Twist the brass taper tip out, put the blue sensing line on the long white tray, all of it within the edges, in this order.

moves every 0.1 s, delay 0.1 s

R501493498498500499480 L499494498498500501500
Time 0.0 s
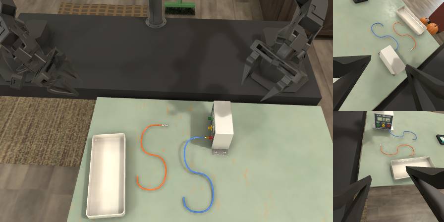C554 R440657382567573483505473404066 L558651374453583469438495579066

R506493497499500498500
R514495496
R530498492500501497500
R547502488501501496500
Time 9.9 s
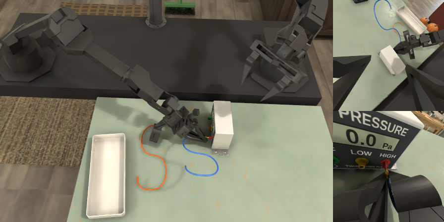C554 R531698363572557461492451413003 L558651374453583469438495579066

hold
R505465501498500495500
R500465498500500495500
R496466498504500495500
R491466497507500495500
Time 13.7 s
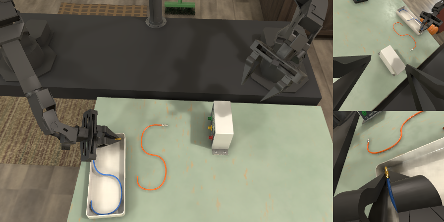C554 R464699366574564521505526404003 L558651374453583469438495579066

hold
R501492493499501498510
hold
hold
hold
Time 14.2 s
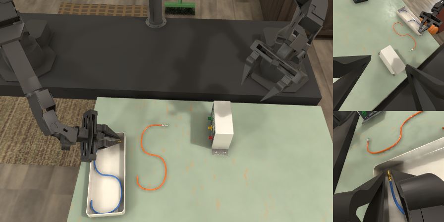C554 R464699366574564521505526404013 L558651374453583469438495579066

R501486493498501498500
R501475491497501498500
R496463490495501498500
R489449490493501497500
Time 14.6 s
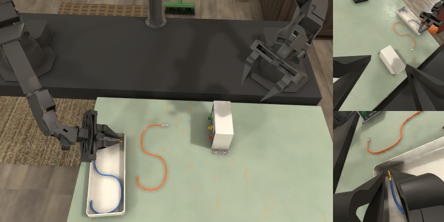C554 R464699366574564521505527404013 L558651374453583469438495579066

R480438490488501496533
R469434492483502495500
R465438494481503495500
R469447495482503495500
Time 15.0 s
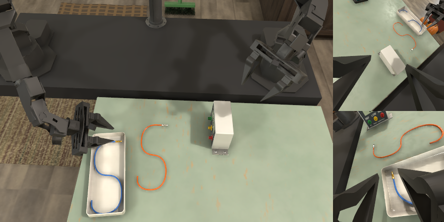C554 R459687365575564516505519402045 L558652374453583469438495579066

R478460496487502496500
R488473498
R495481498495501498500
hold
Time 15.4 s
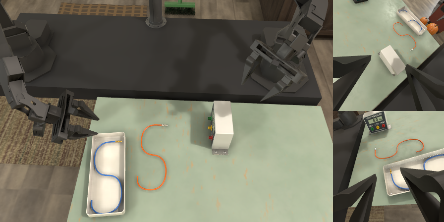C554 R451676364577564506504506400046 L558651374453583469438495579066

hold
hold
hold
hold
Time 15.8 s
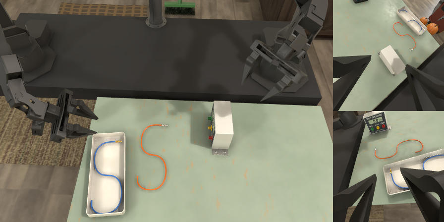C554 R451676364577564506503505400046 L558651374453583469438495579066

hold
hold
hold
hold
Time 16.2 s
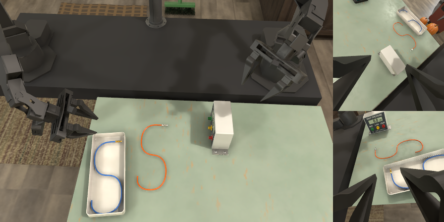C554 R451676364577564506503505400046 L558651374453583469438495579066

done
